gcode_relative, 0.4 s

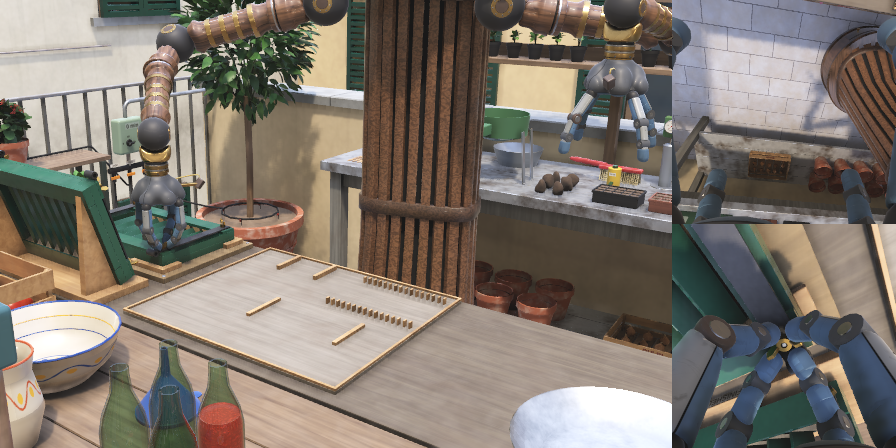R 554 -505 86, 0 0 -100, 100 4 0, 18, tips 0 -19 179, 20 -5 179, 0 19 179, -20 4 179. L 396 549 404, 0 0 -100, 63 -77 0, 195, tips 0 110 179, 110 0 179, 0 -110 179, -110 0 179. Base. Camera 2086 582 728, -89 -35 -31, -37 93 1

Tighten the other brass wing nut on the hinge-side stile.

T1 G91 G1 X-0.2 Y0.1 Z0.4 A-0.3 B0.0 C-43.4 S17.9
T1 M100 (index) -1.0 2.2 -0.6
T1 M100 (ring) 0.9 -2.4 -0.4
